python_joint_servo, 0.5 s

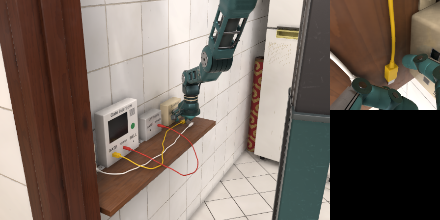R joints 56 23 46 1 -72 4, 339 -395 11, 29 -51 -81, 39 -71 59, 49, tips 0 30 107, 31 18 155, -29 17 152. Torso joints 795. Base. Camera 11 959 611, 28 -89 -36, -96 -29 -1
arm.servo_j([0.979, 0.396, 0.798, 0.011, -1.264, 0.078])
arm.gripper.move(0.049)
arm.move_thumb(0.000, 0.030, 0.107)
arm.move_index(0.031, 0.018, 0.155)
arm.move_middle(-0.029, 0.017, 0.152)
torso.move(0.795)
base.move(0.000, 0.000, 0.000)

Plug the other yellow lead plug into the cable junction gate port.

arm.servo_j([0.977, 0.400, 0.792, 0.010, -1.264, 0.082])
arm.gripper.move(0.014)
arm.move_thumb(0.000, 0.030, 0.106)
arm.move_index(0.014, 0.008, 0.153)
arm.move_middle(-0.009, 0.005, 0.152)
